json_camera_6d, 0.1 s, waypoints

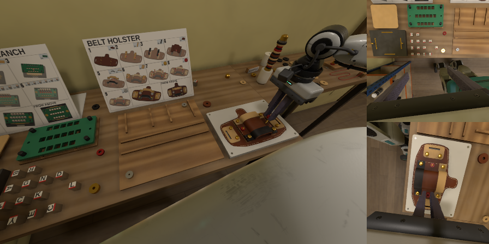R 333 -26 522, -1 62 78, -31 -75 59, 14. L -378 98 125, 0 62 79, 90 -34 26, 128. Base. Head -25 52. Camera 473, 0 -62 -79
{"right": {"position": [0.333, -0.026, 0.522], "rotation": [-0.952, 0.236, -0.194, -0.306, -0.746, 0.591], "gripper": 0.014}, "left": {"position": [-0.378, 0.098, 0.125], "rotation": [-0.430, -0.711, 0.557, 0.903, -0.339, 0.264], "gripper": 0.128}, "base": [0.000, 0.000, 0.000], "head": [-0.443, 0.906]}

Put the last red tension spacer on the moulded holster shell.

{"right": {"position": [0.344, -0.022, 0.535], "rotation": [-0.956, 0.230, -0.182, -0.293, -0.749, 0.594], "gripper": 0.000}, "left": {"position": [-0.379, 0.098, 0.125], "rotation": [-0.430, -0.711, 0.557, 0.903, -0.339, 0.265], "gripper": 0.128}, "base": [0.001, 0.000, 0.000], "head": [-0.441, 0.904]}
